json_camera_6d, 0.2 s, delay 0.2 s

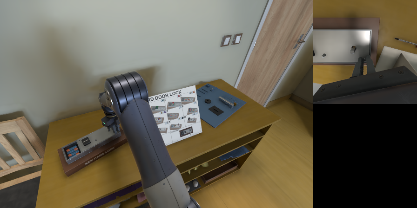R -225 148 833, 0 78 63, 57 -52 63, 12. Base. Camera 734, 0 -77 -64
{"arm": {"position": [-0.225, 0.148, 0.833], "rotation": [-0.820, -0.359, 0.446, 0.572, -0.519, 0.635], "gripper": 0.012}, "base": [0.000, 0.000, 0.000]}

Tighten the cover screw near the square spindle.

{"arm": {"position": [-0.226, 0.148, 0.833], "rotation": [-0.632, -0.488, 0.602, 0.775, -0.399, 0.490], "gripper": 0.008}, "base": [0.000, 0.000, 0.000]}
